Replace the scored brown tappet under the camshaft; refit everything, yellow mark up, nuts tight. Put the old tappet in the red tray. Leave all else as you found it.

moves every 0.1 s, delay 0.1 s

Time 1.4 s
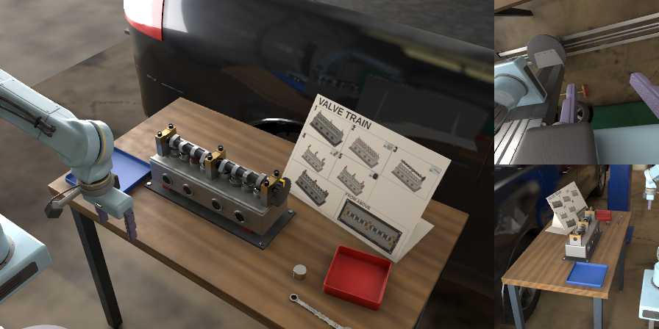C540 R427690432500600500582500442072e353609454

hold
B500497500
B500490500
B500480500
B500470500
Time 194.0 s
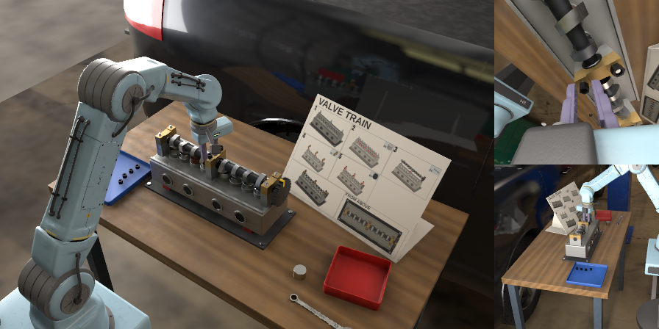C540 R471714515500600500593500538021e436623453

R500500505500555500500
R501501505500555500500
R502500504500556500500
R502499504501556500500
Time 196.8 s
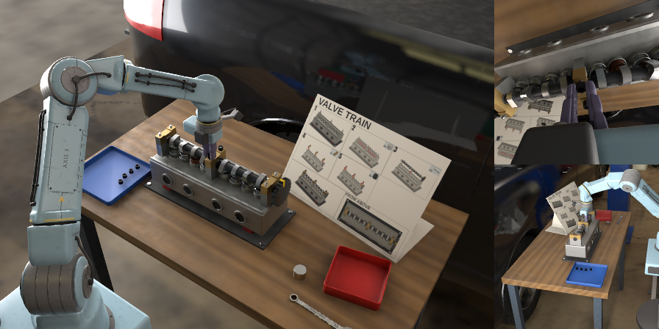C540 R475714514501600500421501561012e407635478

hold
R499501501500489500500
R500501502500466500500
R500501503500449501500
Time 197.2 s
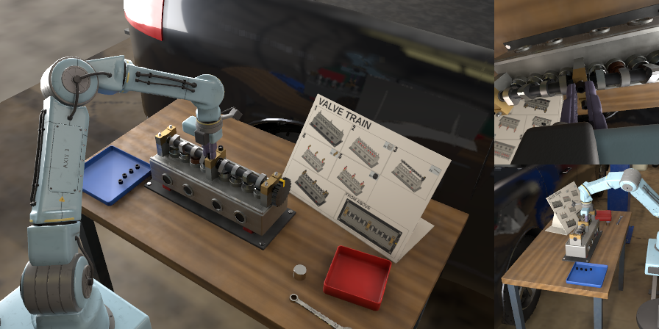C540 R475714515501600500409501542012e409633476

R500501503500444501500
R499501503500443500500
R499501503499443500500
R498501503499444500500
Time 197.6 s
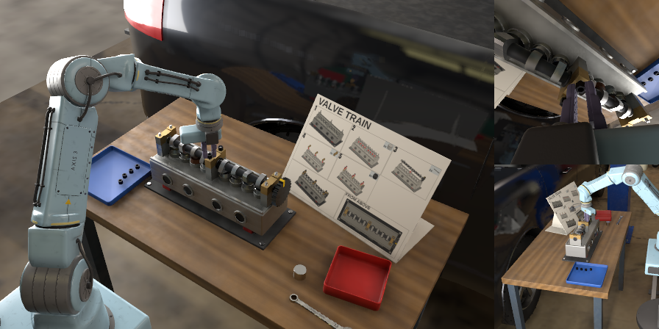C540 R475714516500600500405501470012e415630471

R498501503499443500500
R498501502499443500500
R497501502500444500500
R497501501500444500500
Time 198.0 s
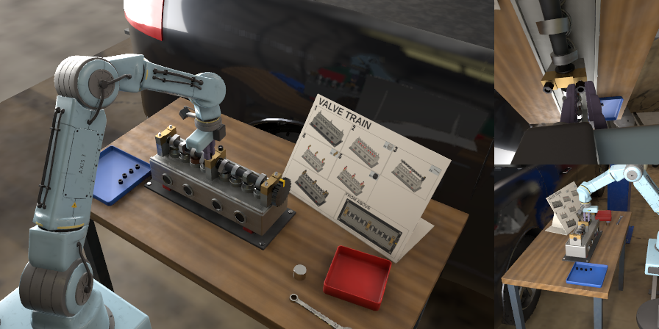C540 R474714517500600500460500408012e422627466

R497501501499445500500
R497501501500444500500
R498501500500444500500
R498501500500444500500
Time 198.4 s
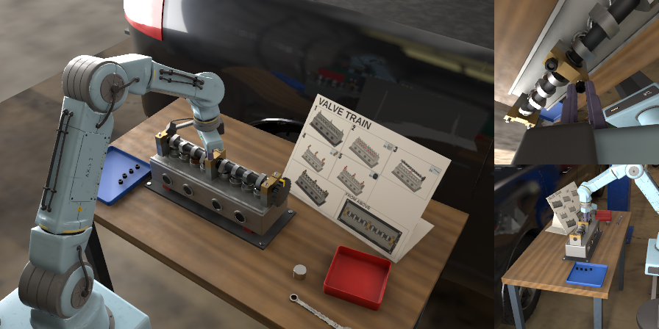C540 R473714516500600500552500414012e429624459

R498501499500444500500
R499501499500443500500
R499501499500443500500
R499501499500444500500
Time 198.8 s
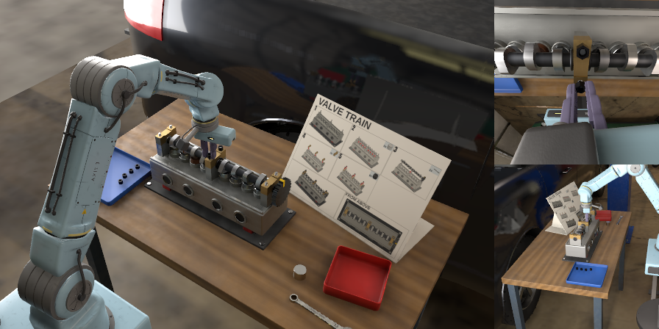C540 R472714515500600500598500483012e434623455

R500501499500444500500
R500501499500445500500
R501501499500446500500
R501501500500446500500
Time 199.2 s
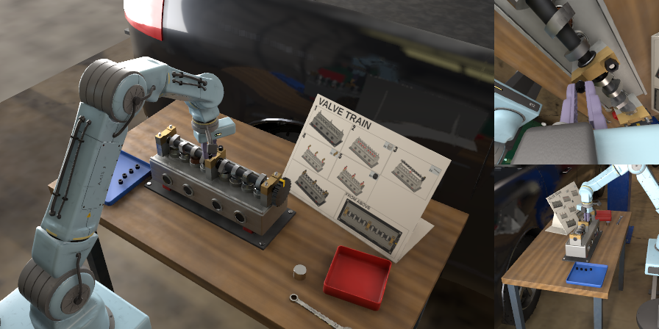C540 R473714514500600500579500561012e439623451

R501501500500446500500
R501500500500453500500
R500496500500473501500
R499493501
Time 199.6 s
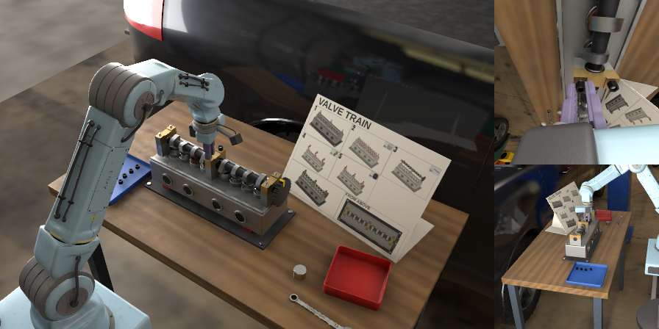C540 R473713514501600500529500596012e443623449

R499495501
R501499500500500500500
hold
hold
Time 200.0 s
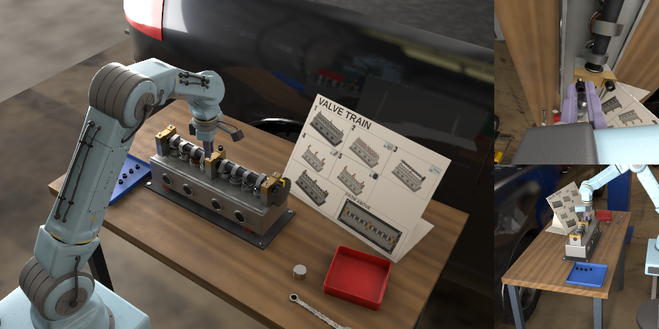C540 R473712514500600500526500597012e443623448

R495487501500509500500
R486478503500519500500
R468488507500525500500
R453508511500528500500
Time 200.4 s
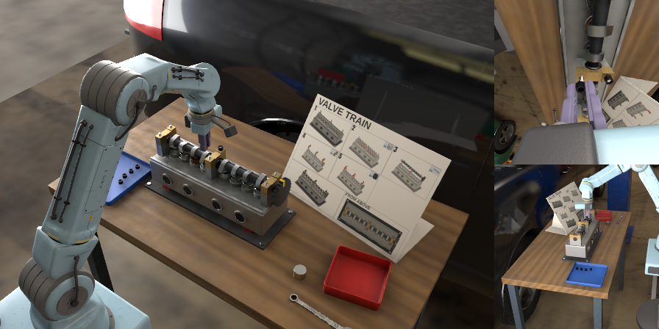C540 R469706515500600500543500590012e440621447

R446518512500529500500
R445519512500529500500
R446520512500529500500
R446520513500528500500e472502518
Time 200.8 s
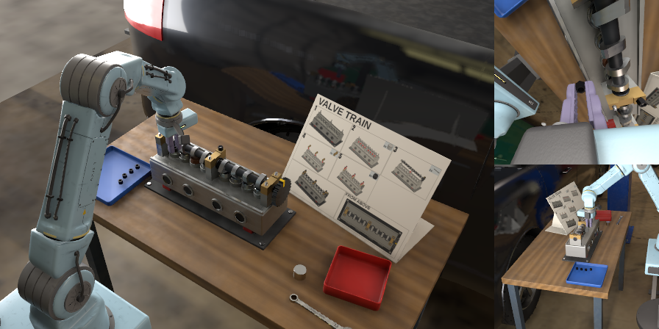C540 R443715521500600500580500559012e427620453

R445520513500528500500
R445520513500528500500
R447521513501529500500
R448521513501529500500
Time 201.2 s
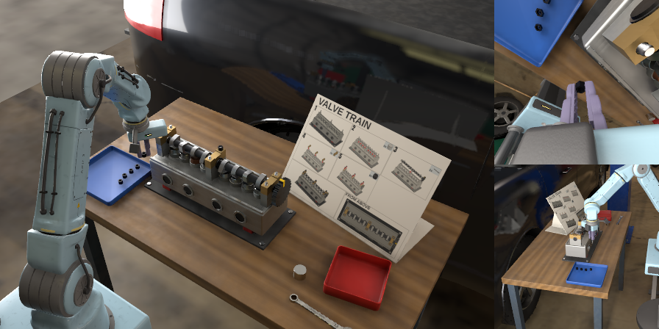C540 R422722526500600500597500526012e418622460

R451527512500530500500
R456533511500532500500
R464542510500533500500
R473548508501533500500
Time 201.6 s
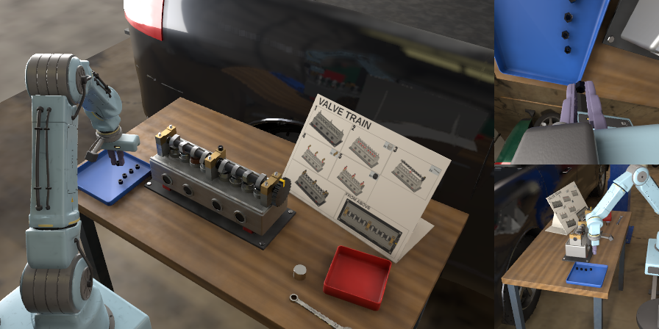C540 R400738532501600500596499474012e402630473

R485547505501529500500
R494541502500523500500
R498531501500513501500
R500521501
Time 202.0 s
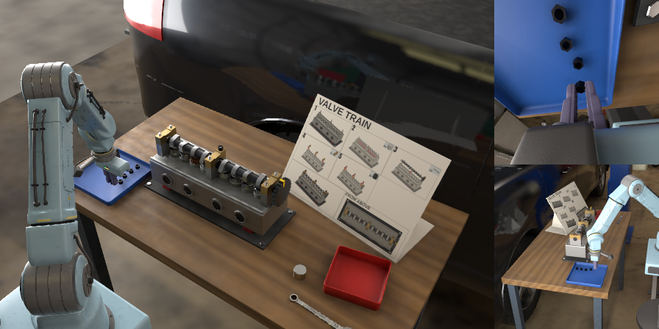C540 R396756533500600500582500443012e396640483

R501509500
R500503500
hold
R500503500500500500500
R500503500500500500510
hold
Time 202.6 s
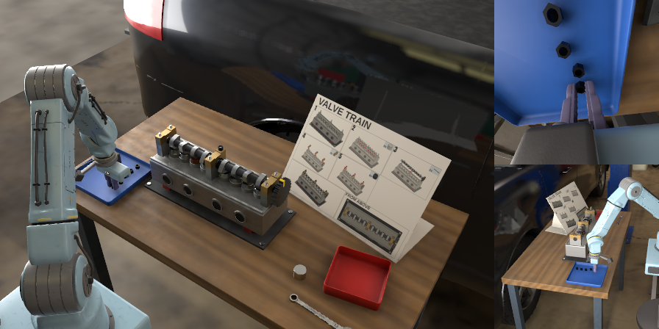C540 R396758533500600500582500443012e396641484

hold
hold
hold
R499494500
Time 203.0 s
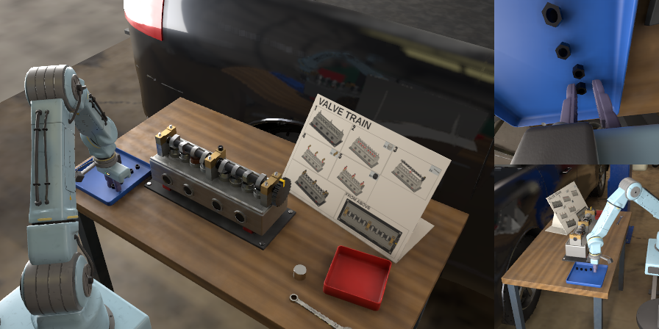C540 R396758533500600500582500443022e396642484

R499485501500503500500
R501468502500517500500
R506454502500533500500
R513447501500544500500
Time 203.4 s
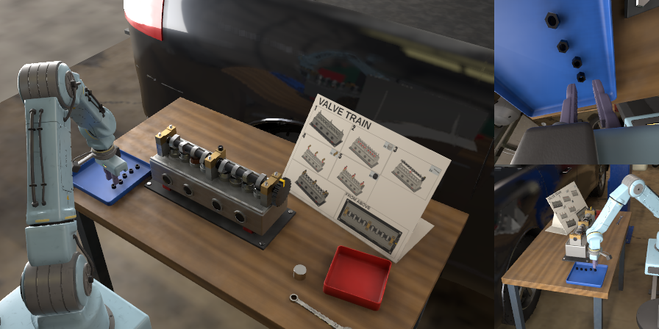C540 R396748534500600500570500429022e395638480

R521447501500549500500
R532451500500551500500
R541458498500551500500
R550466497500551500500
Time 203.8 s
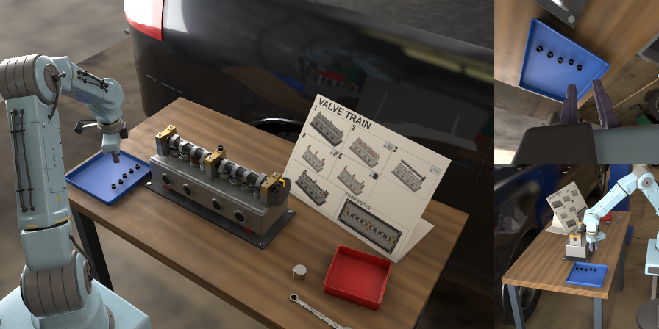C540 R407726534500600500504500400022e392628470

R557473495500551500500
R561480494500548500500
R565484493500547500500
R563487493500545500500
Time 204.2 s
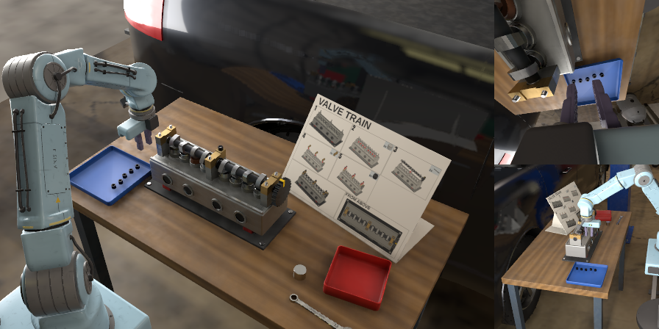C540 R436714531500600500428500430022e398627468

R563487492500545500500
R563487491501545500500
R561487491501544499500
R561488491500545499500
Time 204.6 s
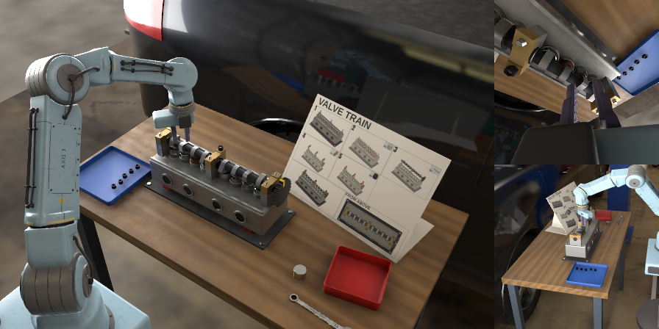C540 R460709528500600500401500483022e404630472

R557491492500545500500
R543506493500543500500
R525520495500537500500
R510522498500522499500
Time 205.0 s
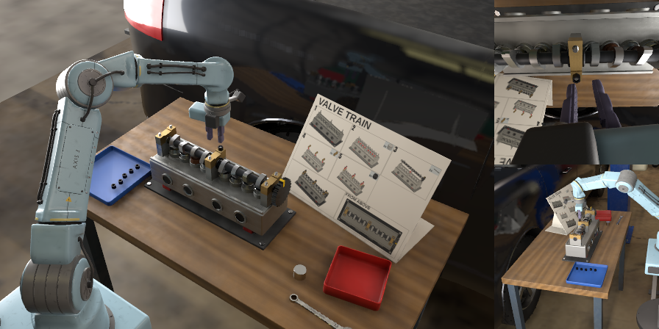C540 R481709524500600500412500548022e414638480

R503516499
R499508500
hold
hold
